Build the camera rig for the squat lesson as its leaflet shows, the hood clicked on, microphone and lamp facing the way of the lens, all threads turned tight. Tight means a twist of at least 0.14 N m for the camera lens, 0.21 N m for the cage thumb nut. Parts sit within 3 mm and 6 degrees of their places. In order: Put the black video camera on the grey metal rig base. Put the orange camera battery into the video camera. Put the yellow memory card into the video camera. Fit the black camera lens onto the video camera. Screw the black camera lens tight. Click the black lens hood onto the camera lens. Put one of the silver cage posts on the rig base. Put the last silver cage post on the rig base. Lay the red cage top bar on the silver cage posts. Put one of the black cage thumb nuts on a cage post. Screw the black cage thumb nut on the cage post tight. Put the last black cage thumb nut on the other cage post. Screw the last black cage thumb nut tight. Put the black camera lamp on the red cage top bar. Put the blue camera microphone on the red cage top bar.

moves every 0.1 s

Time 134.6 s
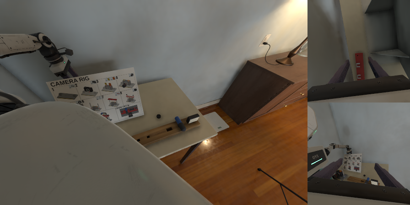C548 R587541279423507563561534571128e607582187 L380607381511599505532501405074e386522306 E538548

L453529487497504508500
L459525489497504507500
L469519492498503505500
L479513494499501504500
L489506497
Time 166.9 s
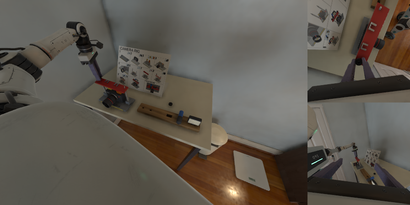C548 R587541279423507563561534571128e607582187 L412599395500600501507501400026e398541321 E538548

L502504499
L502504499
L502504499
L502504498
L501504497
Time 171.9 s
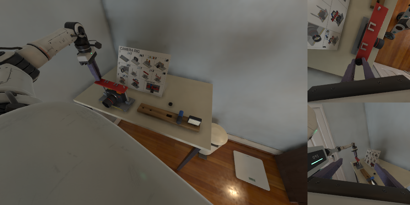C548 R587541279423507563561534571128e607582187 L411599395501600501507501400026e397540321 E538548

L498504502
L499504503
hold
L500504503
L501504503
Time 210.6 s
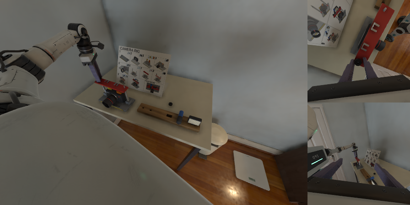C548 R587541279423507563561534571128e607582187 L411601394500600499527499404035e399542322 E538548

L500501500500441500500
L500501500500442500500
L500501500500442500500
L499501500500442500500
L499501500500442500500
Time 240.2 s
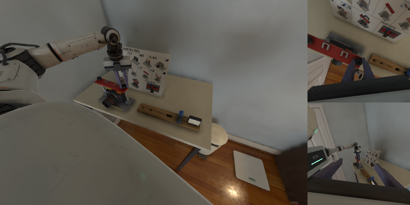C548 R587541279423507563561534571128e607582187 L457600374501600500600499504026e400538324 E538548

L499500500500557501500
L499500500500557501500
L499500500500557501500
L499500501500557501500
L499500501500557501500e500498501
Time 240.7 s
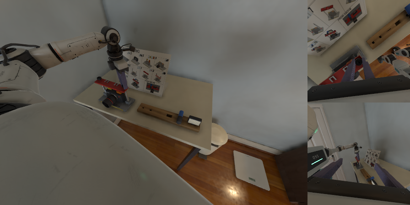C548 R587541279423507563561534571128e607582187 L457600374501600500551499414026e401539324 E538548

L499500500500557501500
L500500500501557500500
L500500500500557500500
L500500501500556500500
L500500501500556500500
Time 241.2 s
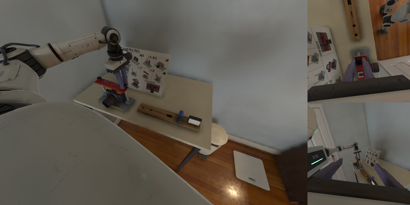C548 R587541279423507563561534571128e607582187 L457600374500600500449500414026e401538324 E538548

L500500500500557500500
L500500500501557500500
L500500500501557500500
L500500500500557501500
L500500500500556501500
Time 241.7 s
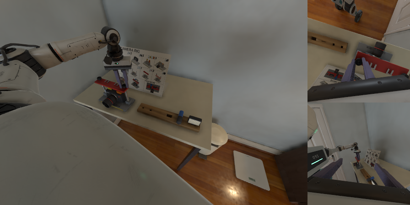C548 R587541279423507563561534571128e607582187 L457600374500600500400500505026e401539324 E538548

L500500500500551500500e499496501
L499500500500543500500
L500500500500527500500
L500500500500511501500
hold
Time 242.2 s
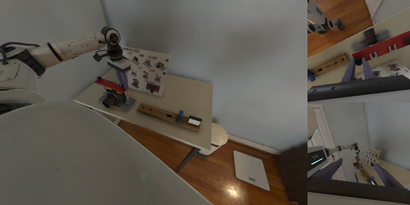C548 R587541279423507563561534571128e607582187 L457600374500600500423500563026e401538324 E538548

hold
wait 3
L499500499
hold
hold
hold
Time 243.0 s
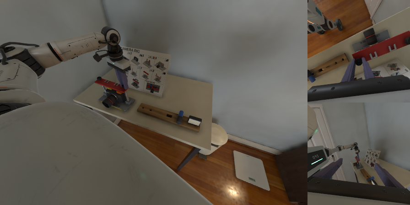C548 R587541279423507563561534571128e607582187 L457600374500600500423500563026e400538324 E538548

L499500500500500500510
L499500500500500500509
hold
hold
L500500500500493501500
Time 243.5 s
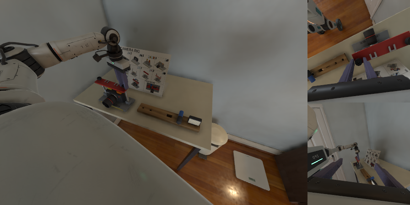C548 R587541279423507563561534571128e607582187 L456600374500600500422500562035e400538324 E538548

L501500500500478500500
L501500500500463500500
L500500500500452500500
L500499500500446500500
L500500500500444500500
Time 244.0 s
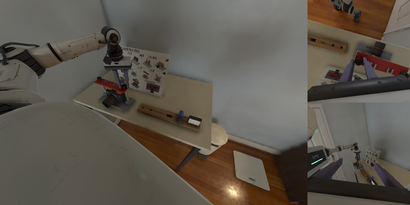C548 R587541279423507563561534571128e607582187 L456600374500600500401500486035e400538324 E538548

L500500500500443500500
L500500500500443500500
L500500500500443500500
L500500500500443500500
L500500500500443500500
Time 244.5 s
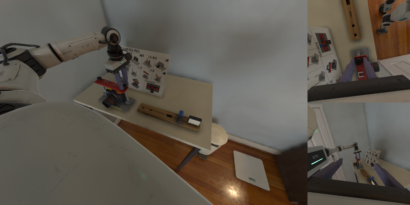C548 R587541279423507563561534571128e607582187 L456600374500600500466500406035e401538324 E538548

L500500500500444500500
L500500500500444500500
L500500500500443500500
L500500500500443500500e498497500
L500500500500443500500
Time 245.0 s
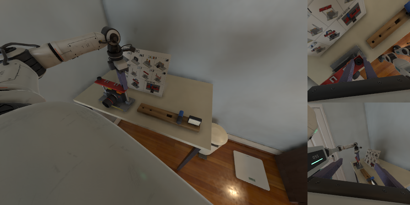C548 R587541279423507563561534571128e607582187 L456600374500600500566500425035e401538324 E538548

L500499500501443500500
L500500500500444500500
L500500500500444500500
L500501500500443500500
L500500500500443500500
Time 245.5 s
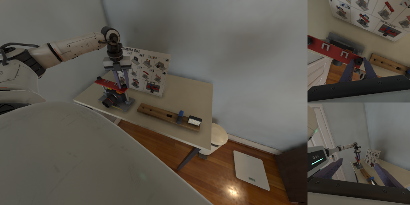C548 R587541279423507563561534571128e607582187 L456600374500600500597500523035e400538324 E538548

L500500500500443500500
L500500500500443500500
L500500500500443500500
L500500500500444500500
L500500500500444500500
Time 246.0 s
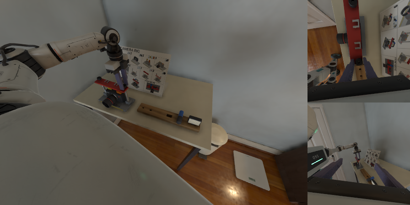C548 R587541279423507563561534571128e607582187 L456600374501600500526499596035e400538324 E538548

L500500500500446500500e500498501
L500500500499452500500
L500500500500464500465
L500500500500482500500
hold
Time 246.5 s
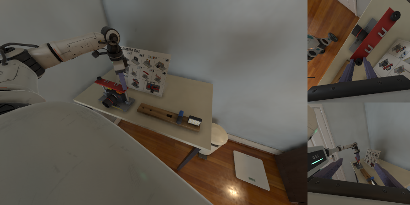C548 R587541279423507563561534571128e607582187 L456600374500600500463500593035e400538324 E538548

hold
hold
hold
L500500500500506500500
L500500500500521500500
